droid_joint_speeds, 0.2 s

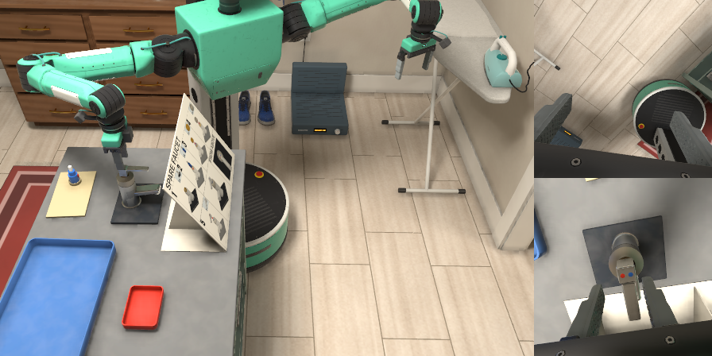R joints 65 99 -50 120 -79 100 -37, 388 -512 199, 0 -1 -100, -87 49 0, 42. L joints 143 70 -126 104 108 -100 30, 510 468 266, 0 0 -100, 0 -100 0, 110. Torso joints 618. Base. Camera 1519 -688 1187, -61 36 -70, 50 87 1

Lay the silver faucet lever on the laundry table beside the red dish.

[-0.07, -0.03, -0.02, 0.09, -0.13, 0.11, 0.10, 0.61, 0.00, 0.00, 0.00, 0.00, 0.00, 0.00, 0.00, 0.00, 0.000, 0.000, 0.000, 0.00]
